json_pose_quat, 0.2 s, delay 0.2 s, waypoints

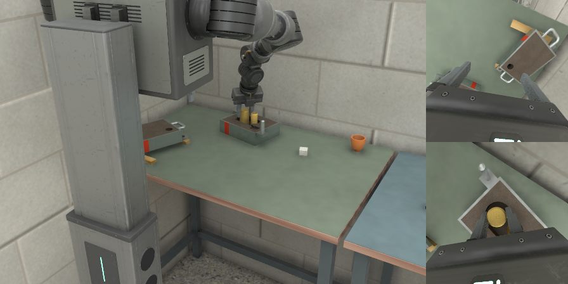R 655 -21 73, 31 26 -92, 65 -76 0, 37. L 372 106 217, 0 0 -100, 0 100 0, 110. Base. Camera -840 -713 732, 79 44 -43, 48 -88 -2
{"right": {"position": [0.655, -0.021, 0.073], "rotation": [0.070, -0.919, -0.336, -0.193], "gripper": 0.037}, "left": {"position": [0.372, 0.106, 0.217], "rotation": [0.000, 0.000, 1.000, 0.000], "gripper": 0.110}, "base": [0.000, 0.000, 0.000]}

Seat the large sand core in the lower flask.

{"right": {"position": [0.655, -0.021, 0.070], "rotation": [0.072, -0.919, -0.334, -0.199], "gripper": 0.049}}
